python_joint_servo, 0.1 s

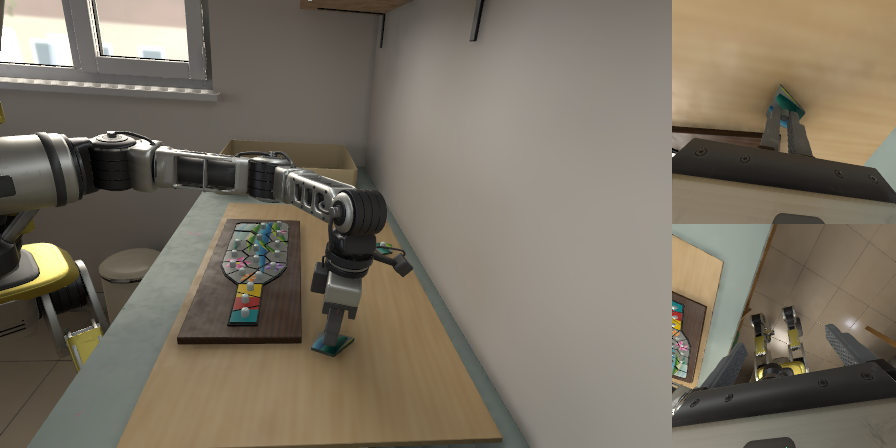R joints 155 29 -110 93 -35 103 -120, 320 -118 331, 0 0 -100, 0 -100 0, 110. L joints 85 49 -76 66 -91 101 59, 519 358 32, -9 -8 -99, 67 -75 0, 12. Torso joints 224. Base. Camera 856 -6 431, -63 67 -39, 70 71 7
right.servo_j([2.702, 0.511, -1.925, 1.617, -0.604, 1.803, -2.100])
right.gripper.move(0.110)
left.servo_j([1.480, 0.863, -1.331, 1.160, -1.586, 1.766, 1.027])
left.gripper.move(0.012)
torso.move(0.224)
base.move(0.000, 0.000, 0.000)

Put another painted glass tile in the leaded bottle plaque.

left.servo_j([1.489, 0.862, -1.329, 1.159, -1.584, 1.776, 1.029])
left.gripper.move(0.000)
